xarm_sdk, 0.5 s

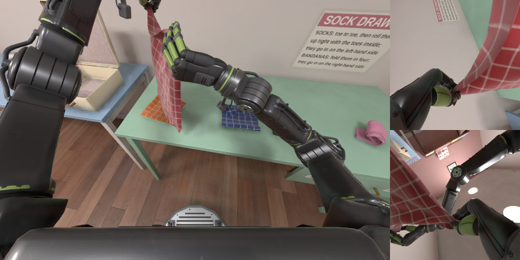R 448 48 610, 77 44 47, -50 87 0, 0, tips 16 48 123, 21 56 127, 4 51 126, -13 47 122, -27 49 110. L 751 167 618, 77 30 -57, -36 93 0, 0, tips 15 -43 125, 23 -54 127, 4 -49 125, -13 -47 122, -27 -49 110. Base. Head 0 52. Camera 100 0 720, 61 0 -79, 0 -100 0
right.set_servo_cartesian([447.7, 48.2, 609.6, -0.3, 62.1, 29.6])
right.set_gripper_position(0)
right.move_thumb(15.6, 48.5, 123.0)
right.move_index(21.4, 55.6, 127.1)
right.move_middle(3.7, 51.0, 126.0)
right.move_ring(-12.9, 46.9, 121.9)
right.move_little(-27.4, 48.7, 109.5)
left.set_servo_cartesian([750.5, 166.7, 617.5, 179.7, 55.5, -159.1])
left.set_gripper_position(0)
left.move_thumb(15.5, -42.6, 124.6)
left.move_index(23.0, -54.1, 126.7)
left.move_middle(4.0, -48.8, 124.5)
left.move_ring(-12.6, -46.9, 121.7)
left.move_little(-27.2, -48.8, 109.6)
base.move(0.0, 0.0, 0.0)
head.move(0.0, 52.0)

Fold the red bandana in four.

right.set_servo_cartesian([447.2, 48.7, 609.8, -0.3, 62.1, 29.5])
right.move_thumb(19.4, 77.6, 106.0)
right.move_index(18.8, 30.2, 116.1)
right.move_middle(5.3, 40.8, 120.2)
right.move_ring(-13.0, 47.6, 122.0)
right.move_little(-27.5, 49.4, 109.6)
left.set_servo_cartesian([750.0, 167.3, 617.8, 179.7, 55.5, -159.1])
left.move_thumb(19.2, -76.9, 106.3)
left.move_index(18.8, -32.0, 116.4)
left.move_middle(4.7, -41.0, 120.5)
left.move_ring(-12.6, -47.6, 121.7)
left.move_little(-27.1, -49.3, 109.6)
base.move(-10.3, 51.8, -16.4)
